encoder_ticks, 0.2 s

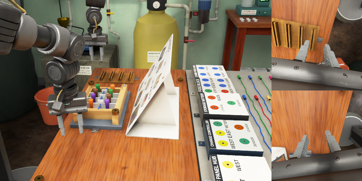R joints 88 51 -117 119 -65 -14 56, 408 -341 107, 1 0 -100, -99 -16 -1, 44. L joints 96 34 -125 118 -59 -10 -110, 428 254 121, 0 0 -100, -98 17 0, 38. Torso joints 829. Base. Camera 603 -1092 624, 1 89 -45, 100 -2 -2
3050,2628,720,3398,1305,1883,2684,44,3135,2437,625,3394,1375,1932,793,38,829,0,0,2048

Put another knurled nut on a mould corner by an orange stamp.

3057,2730,694,3438,1320,1862,2403,44,3129,2437,631,3390,1370,1930,792,38,830,0,0,2048
